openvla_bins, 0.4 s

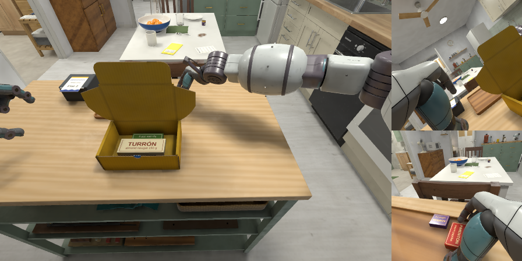R -74 -173 821, -58 56 59, 0 -72 69, 53, tips 21 8 153, 21 108 154, 9 55 93. L -439 -40 468, 14 16 98, -20 97 -13, 42, tips 21 -15 153, 21 -101 155, 8 -54 93. Base. Camera 515, 0 -69 -72

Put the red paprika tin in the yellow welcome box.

128 129 127 128 128 128 114 128 128 128 128 128 128 128 128 128 128 128 128 128 128 128 91 128 128 128 128 128 128 128 128 128 128 128 128
